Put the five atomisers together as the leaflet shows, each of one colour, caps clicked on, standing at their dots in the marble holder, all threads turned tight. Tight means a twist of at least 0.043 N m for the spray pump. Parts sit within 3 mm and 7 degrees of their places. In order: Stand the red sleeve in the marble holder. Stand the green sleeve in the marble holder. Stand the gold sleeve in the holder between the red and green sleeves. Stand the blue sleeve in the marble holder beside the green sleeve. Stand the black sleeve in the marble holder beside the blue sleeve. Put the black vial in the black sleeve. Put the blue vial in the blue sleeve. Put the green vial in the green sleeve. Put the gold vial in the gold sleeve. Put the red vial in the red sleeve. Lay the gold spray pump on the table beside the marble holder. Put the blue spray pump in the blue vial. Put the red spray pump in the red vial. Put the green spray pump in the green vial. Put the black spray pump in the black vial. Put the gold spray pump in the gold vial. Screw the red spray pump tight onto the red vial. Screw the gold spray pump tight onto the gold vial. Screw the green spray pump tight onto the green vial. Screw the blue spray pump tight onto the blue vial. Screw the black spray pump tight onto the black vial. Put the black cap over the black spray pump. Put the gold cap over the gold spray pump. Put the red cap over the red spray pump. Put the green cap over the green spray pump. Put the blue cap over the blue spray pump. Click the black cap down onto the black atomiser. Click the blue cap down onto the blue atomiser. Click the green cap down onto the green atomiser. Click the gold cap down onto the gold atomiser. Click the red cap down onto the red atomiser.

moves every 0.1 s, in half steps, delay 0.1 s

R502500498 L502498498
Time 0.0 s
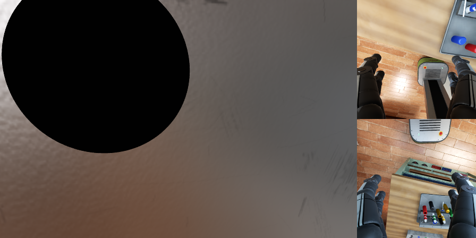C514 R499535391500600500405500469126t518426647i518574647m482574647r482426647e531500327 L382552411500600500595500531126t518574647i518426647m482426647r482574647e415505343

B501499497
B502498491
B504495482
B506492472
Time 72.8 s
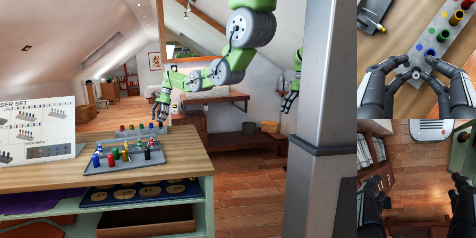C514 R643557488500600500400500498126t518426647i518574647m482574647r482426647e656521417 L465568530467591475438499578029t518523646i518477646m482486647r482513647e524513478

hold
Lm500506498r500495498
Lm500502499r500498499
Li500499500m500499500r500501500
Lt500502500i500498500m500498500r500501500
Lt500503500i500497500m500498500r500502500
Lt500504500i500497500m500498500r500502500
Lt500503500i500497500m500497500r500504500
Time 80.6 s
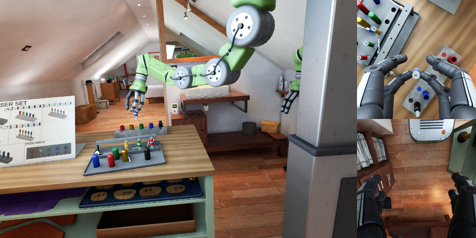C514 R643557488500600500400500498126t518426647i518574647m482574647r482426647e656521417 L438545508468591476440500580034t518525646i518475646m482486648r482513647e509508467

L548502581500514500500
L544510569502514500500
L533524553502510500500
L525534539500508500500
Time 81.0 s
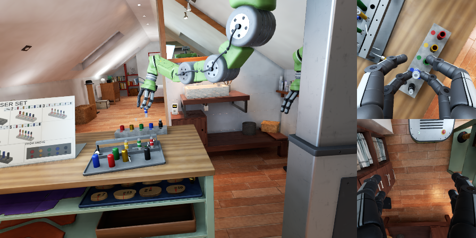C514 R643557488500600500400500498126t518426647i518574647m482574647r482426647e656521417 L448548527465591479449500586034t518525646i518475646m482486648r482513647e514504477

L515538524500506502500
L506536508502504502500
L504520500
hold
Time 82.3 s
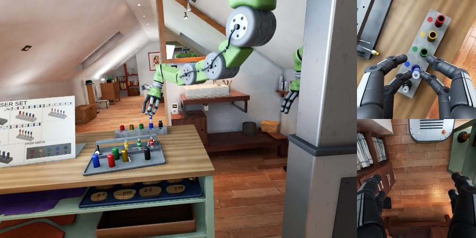C514 R643557488500600500400500498126t518426647i518574647m482574647r482426647e656521417 L452558531461589476452502588034t518525646i518475646m482486648r482513647e517505480

L500536494
L500542496
L500538498
L500522500
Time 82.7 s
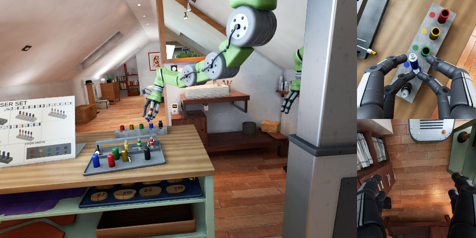C514 R643557488500600500400500498126t518426647i518574647m482574647r482426647e656521417 L452564531462589476452503588034t518525646i518475646m482492646r482508645e517507480

L502510498
hold
hold
Lt500497500i500504500m500494501r500506501
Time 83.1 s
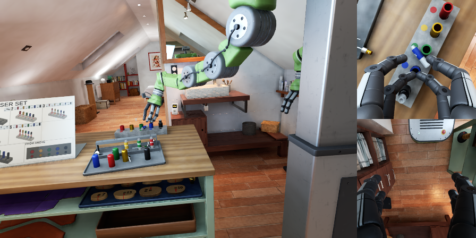C514 R644557488500600500400500498126t518426647i518574647m482574647r482426647e656521417 L451568531461589477452502588034t518525646i518475646m482493645r482508645e517508480

Lt500502500i500499500m500481501r500519501
Lt500502500i500498500
hold
hold
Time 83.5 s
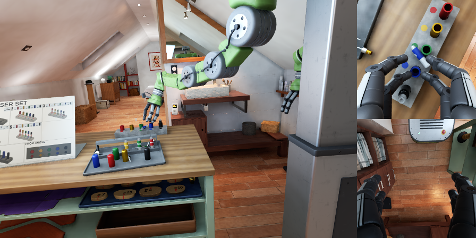C514 R643557488500600500400500498126t518426647i518574647m482574647r482426647e656521417 L451568531462589477452502588034t518525647i518475647m482480646r482521646e517508480

hold
hold
L502490498
L502478498
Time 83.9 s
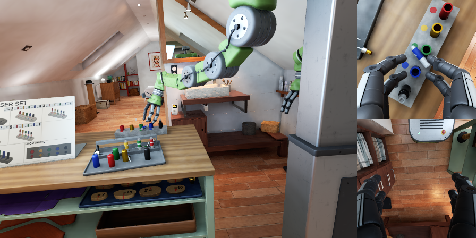C514 R643557488500600500400500498126t518426647i518574647m482574647r482426647e656521417 L451568531462589477452502588036t518526646i518474647m482474647r482526646e517508480

L504468496
L504460496
L502468498
L502486498
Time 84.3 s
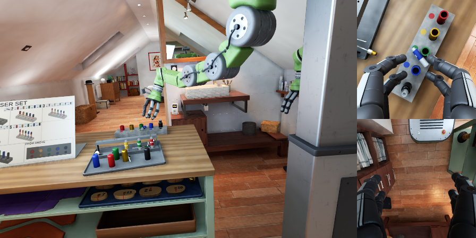C514 R643557488500600500400500498126t518426647i518574647m482574647r482426647e656521417 L452561531461589477452502588036t518526646i518474647m482474647r482526646e517506480

hold
hold
L492500488510488496500t500499500i500501500m500501500
L483502478520474491500t500495500i500505500m500505500r500496500
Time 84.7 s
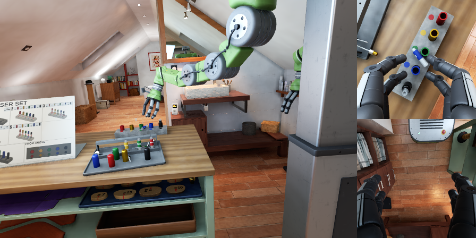C514 R643557488500600500400500498126t518426647i518574647m482574647r482426647e656521417 L451561530463590478449501586036t518526646i518474647m482474647r482526646e516506479

L479502473526464487500
L477502471530458485500t500495500i500505500m500505500
L475504471530456483500t500496500i500504500m500504500r500496500
L477506471528456481500i500503500m500503500r500496500
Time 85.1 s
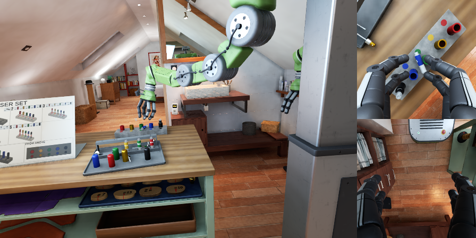C514 R643557488500600500400500498126t518426647i518574647m482574647r482426647e656521417 L446563525479597488426491566025t518520646i518479647m482479646r482522646e510506473

L479506473524456481500
L479508475522460481500t500496499i500507498m500507498r500495499
L486514482516470486500t500500501i500501500m500501500r500499500
L494520488510480490500t500501500
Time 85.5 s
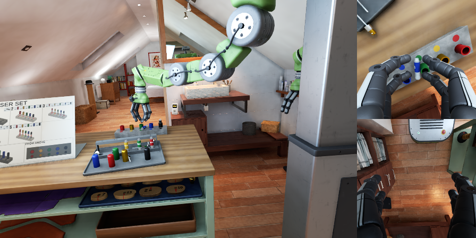C514 R643557488500600500400500498126t518426647i518574647m482574647r482426647e656521417 L442565520493600500409494541017t518517646i518484646m482484646r482518646e503504468

L498512494r500501501
L500502496
L502498498500500500500
Li500499500
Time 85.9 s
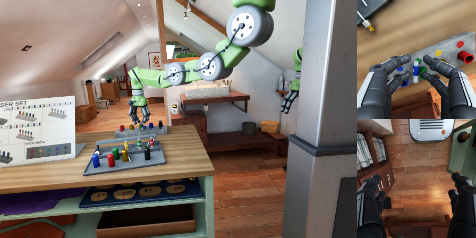C514 R643557488500600500400500498126t518426647i518574647m482574647r482426647e656521417 L441567520496600501407496537021t518519646i518482646m482482646r482519647e501503467

hold
hold
L502508496
L502520496500502500500
L504526496
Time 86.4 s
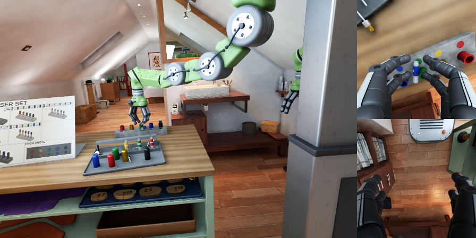C514 R643557488500600500400500498126t518426647i518574647m482574647r482426647e656521417 L441568520496600501407496537022t518519646i518481646m482482646r482519647e501504467

L502528498
L502528498
L502522498
L504512498
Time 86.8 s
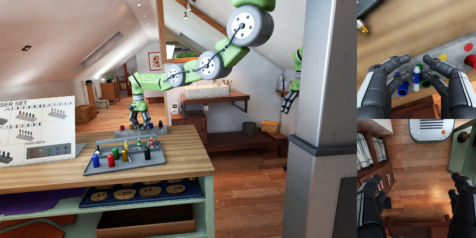C514 R643557488500600500400500498126t518426647i518574647m482574647r482426647e656521417 L441575520496600501407496537022t518519646i518481646m482482646r482519647e501505467

hold
hold
hold
L502500498
hold
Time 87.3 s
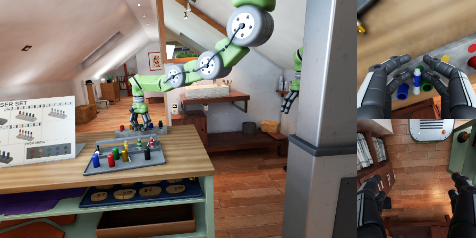C514 R643557488500600500400500498126t518426647i518574647m482574647r482426647e656521417 L441577520496600501407496537022t518519646i518481646m482482646r482519647e501506468

L502500498
hold
hold
L502498498m500499501
L502496498
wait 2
Lm500499500r500491500
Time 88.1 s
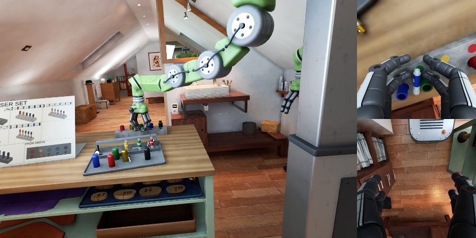C514 R643557488500600500400500498126t518426647i518574647m482574647r482426647e656521417 L441577520496600501407496537022t518519646i518481646m482482647r482519647e501506468

Lm500512498r500489498
Lm500511498r500488498
Lr500491497
Lr500487496
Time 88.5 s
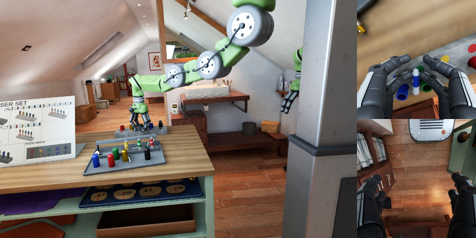C514 R643557488500600500400500498126t518426647i518574647m482574647r482426647e656521417 L441577520496600501407496537022t518519646i518481646m482486647r482513647e501506468

hold
Lm500508498
Lr500489496
hold
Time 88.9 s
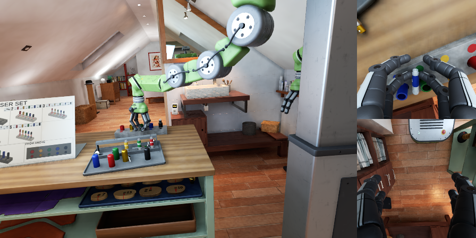C514 R643557488500600500400500498126t518426647i518574647m482574647r482426647e656521417 L441577520496600501407496537022t518519646i518481646m482485647r482511647e501506468

Lm500509497
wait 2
L504480498
L504460498500502502500
L502452498502506506500
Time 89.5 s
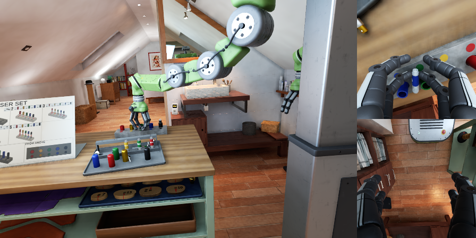C514 R643557488500600500400500498126t518426647i518574647m482574647r482426647e656521417 L441574520496600501407496538022t518519646i518481646m482485647r482511647e501506467

L504452498502510512500
L506460500501520524500
L510468504499532538500
L514472506495538546500
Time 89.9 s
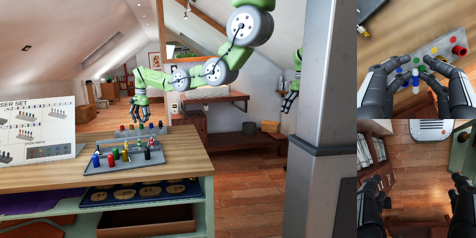C514 R643557488500600500400500498126t518426647i518574647m482574647r482426647e656521417 L441564520478598504417479551022t518519646i518481646m482485647r482511647e510514464

L516470506493538548500
L516472508489538550500
L518476510487538552500
L520478511483536552500
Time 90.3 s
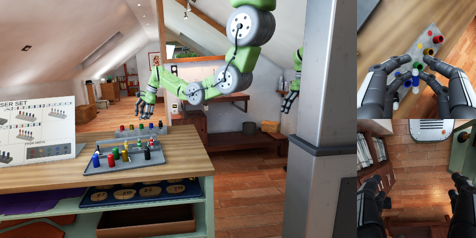C514 R644557488500600500400500498126t518426647i518574647m482574647r482426647e656521417 L444558522446584509447458574022t518519646i518481646m482485647r482511647e524527459

L520478511479532553500
L522480511477530555500
L524484513475528555500
L524484513471524555500
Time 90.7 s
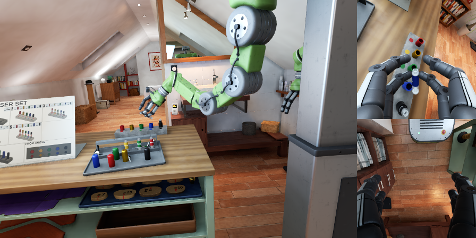C514 R643557488500600500400500498126t518426647i518574647m482574647r482426647e656521417 L447554525423563512479457588022t518519646i518481646m482485647r482511647e533535455

L524484513469522555500
L526488515469518557500
L528492515467514557500
L528502517467510553500
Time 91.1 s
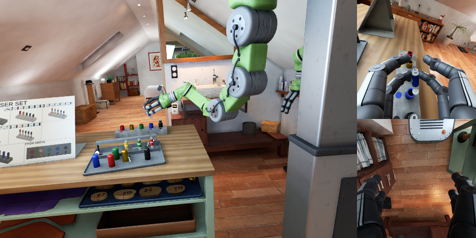C514 R644557488500600500400500498126t518426647i518574647m482574647r482426647e656521417 L453550529404526514509479597022t518519646i518481646m482485647r482511647e543543449

L524514515469508549500
L516524512477504537500
L510526506487502522500
L504516500494502512500
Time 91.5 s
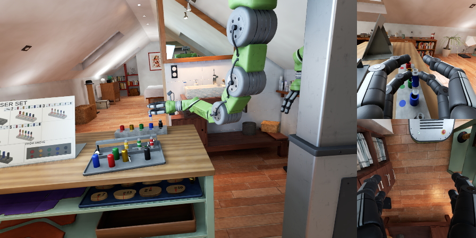C514 R644557488500600500400500498126t518426647i518574647m482574647r482426647e656521417 L456553531401502515515499599022t518519646i518481646m482485647r482511647e545545450

hold
hold
hold
hold
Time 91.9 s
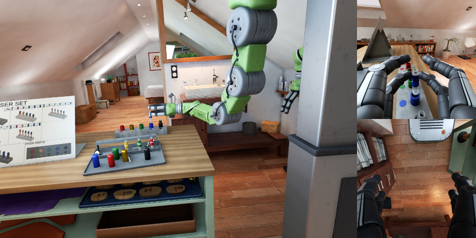C514 R644557488500600500400500498126t518426647i518574647m482574647r482426647e656521417 L456554531401500516516500599022t518519646i518481646m482485647r482511647e545545450

hold
L500500498
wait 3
L500500498496500500500
L498506500494500500500
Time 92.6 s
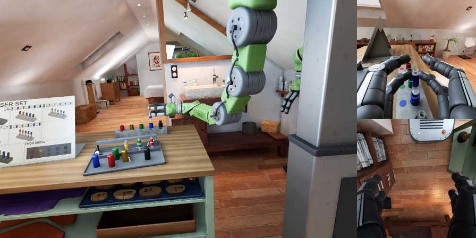C514 R644557488500600500400500498126t518426647i518574647m482574647r482426647e656521417 L456554531401500516516500599022t518519646i518481646m482485647r482511647e545545450

L500510500
L500514498
L502522498
L502530498
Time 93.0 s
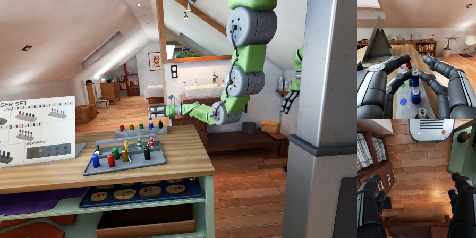C514 R644557488500600500400500498126t518426647i518574647m482574647r482426647e656521417 L456557532401500516516503599022t518519646i518481646m482485647r482511647e545545450

L502534498
L500536498
L500524498
L502512498
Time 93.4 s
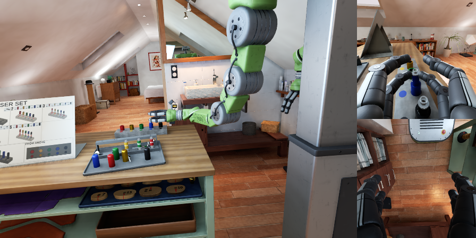C514 R644557488500600500400500498126t518426647i518574647m482574647r482426647e656521417 L456564532401500516516503599022t518519646i518481646m482485647r482511647e544545452

L502504498
hold
hold
Lm500505499r500495498
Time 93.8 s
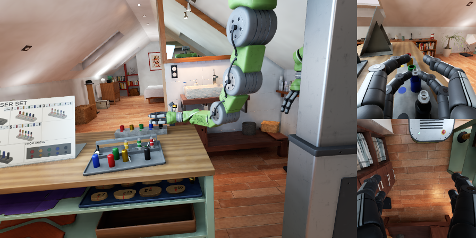C514 R644557488500600500400500498126t518426647i518574647m482574647r482426647e656521417 L456566532401500516516503599022t518519646i518481646m482485647r482511647e544545452

Lm500501500r500499500
Lt500501500i500499500m500499500r500501500
Lt500502500i500498500m500499500r500502500
Lt500503500i500497500m500498499r500502499
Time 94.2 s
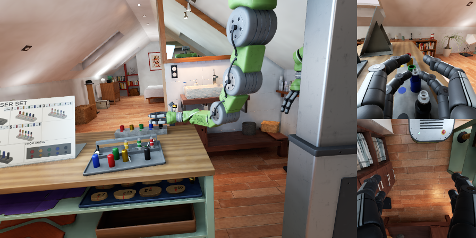C514 R644557488500600500400500498126t518426647i518574647m482574647r482426647e656521417 L456566532401500516516503599023t518520646i518481646m482483648r482513647e544545452

Li500497500m500498500r500502500
Lt500501500i500499500r500502500
Lt500499500m500495500r500506500
L508488498i500501500m500497499r500507500
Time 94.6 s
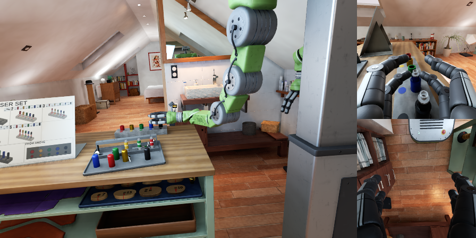C514 R644557488500600500400500498126t518426647i518574647m482574647r482426647e656521417 L456566532401500516516503599028t518522646i518478646m482482648r482515647e544545452

L524474495
L528458485500496496500
L517446472502490492500
L503448448504484486500
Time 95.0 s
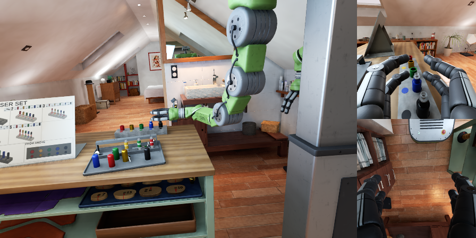C514 R644557488500600500400500498126t518426647i518574647m482574647r482426647e656521417 L460558529401504512512502599026t518521646i518479646m482479647r482521647e547546448

L490462420505478480500
L481478400507470476500
L479488387509464472500e497504476
L479494381509460470500e492504482
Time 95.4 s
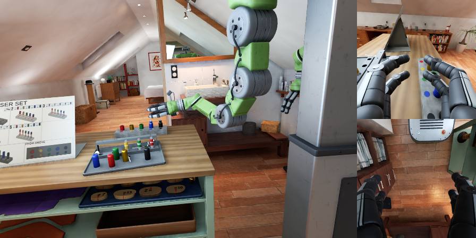C514 R644557488500600500400500498126t518426647i518574647m482574647r482426647e656521417 L457553508403521493492496600025t518521646i518479646m482479647r482521647e547547441

L477496379509458470500
L477496381507456472500
L479498387505458474500
L479498395505462478500
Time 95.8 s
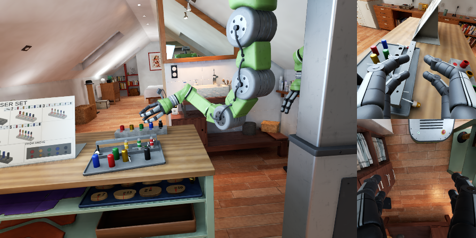C514 R644557488500600500400500498126t518426647i518574647m482574647r482426647e656521417 L453553485413540471466495594025t518521646i518479646m482479647r482521647e545546439

L481504402505466480500
L484512414504470484500
L488520428502476486500
L491528448502482490500
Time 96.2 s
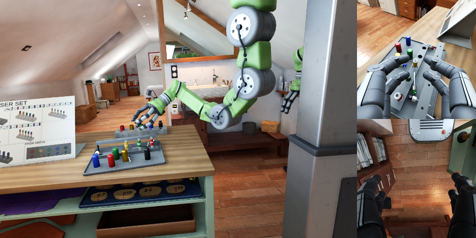C514 R644557488500600500400500498126t518426647i518574647m482574647r482426647e656521417 L449556463430553453443499582025t518521646i518479646m482479647r482521647e541545437

L495536470502486494500
L500532486500492496500
L500516494500496498500
hold
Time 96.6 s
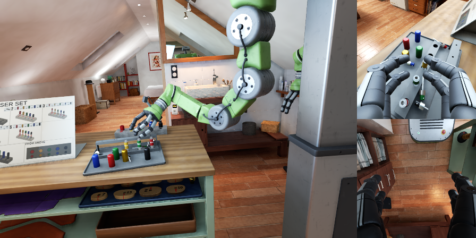C514 R643557488500600500400500498126t518426647i518574647m482574647r482426647e656521417 L448562459435556448438501579025t518521646i518479646m482479647r482521647e540545436

hold
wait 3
L502496500
hold
hold
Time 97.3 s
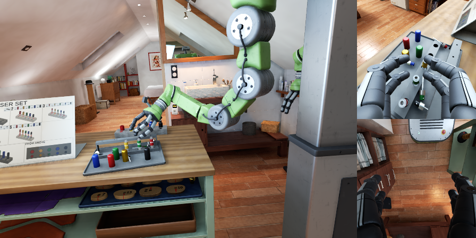C514 R644557488500600500400500498126t518426647i518574647m482574647r482426647e656521417 L448562460435556448438500578025t518521646i518479646m482479647r482521647e539545437

hold
L502516496
L504534496
L502536498500502502500
L502526498
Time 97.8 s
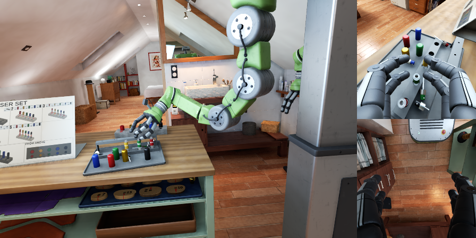C514 R644557488500600500400500498126t518426647i518574647m482574647r482426647e656521417 L448566459435556448438500578025t518521646i518479646m482479647r482521647e540546436

L502514498
hold
L502498498
hold
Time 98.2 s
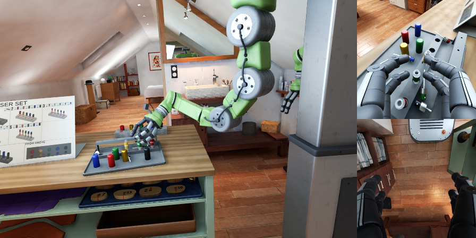C514 R644557488500600500400500498126t518426647i518574647m482574647r482426647e656521417 L448570460434555449438500579025t518521646i518479646m482479647r482521647e541546435

Lm500506500r500494500
Lr500493499
Lm500507499r500493499
Lm500507499r500493499
Lm500507499r500493499
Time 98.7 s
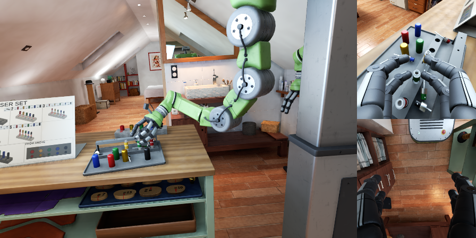C514 R644557488500600500400500498126t518426647i518574647m482574647r482426647e656521417 L448570460434555449438500579025t518521646i518479646m482484647r482516646e541546435

Lm500507499r500493499
Lm500508498r500492498
hold
hold
hold
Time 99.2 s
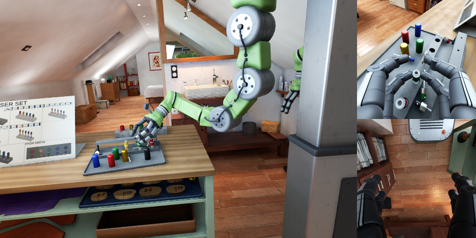C514 R644557488500600500400500498126t518426647i518574647m482574647r482426647e656521417 L448570460434555449438500579025t518521646i518479646m482487647r482513647e541546435

L502480498
L500460498
L500446504500502500500
L500436512500506498500
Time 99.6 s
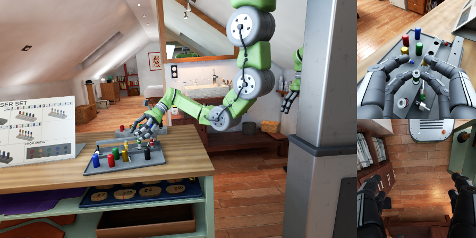C514 R643557488500600500400500498126t518426647i518574647m482574647r482426647e656521417 L448564460434555449439500579025t518521646i518479646m482487647r482513647e540546436

L497436534500510498500
L492442560500514500500
L488454586502518500500
L487466602502522498500
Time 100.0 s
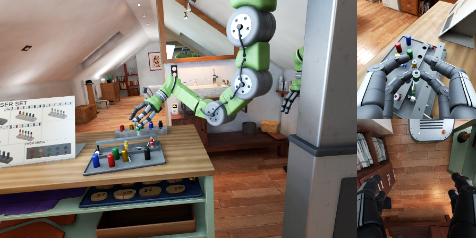C514 R644557488500600500400500498126t518426647i518574647m482574647r482426647e656521417 L447552470431556455446500584025t518521646i518479646m482487647r482513647e537542441

L485474610500524498500
Re500498500 L485480614500524500500e478478559
L487482612502524500500
L487482610502524500500
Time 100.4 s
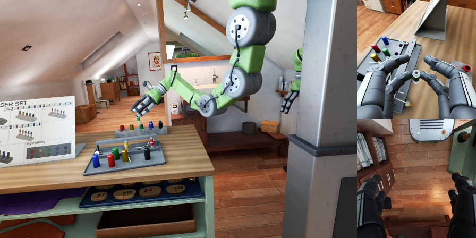C514 R644557488500600500400500498126t518426647i518574647m482574647r482426647e656521417 L443547495425557467461501592025t518521646i518479646m482487647r482513647e532536453

L489486604500524502500
L488490596500522502500
L490500586502518500500e491460542
L492510574502516502500
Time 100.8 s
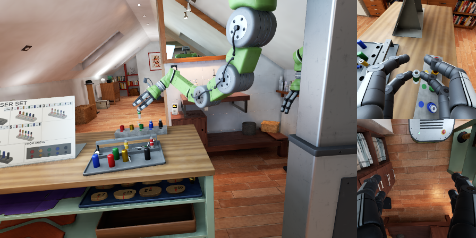C514 R644557488500600500400500498126t518426647i518574647m482574647r482426647e656521417 L440544518420556479476501597025t518521646i518479646m482487647r482513647e529529465

L495526556502514502500
L497540538500512500500
L499540520500508500500
L500536506502506502500
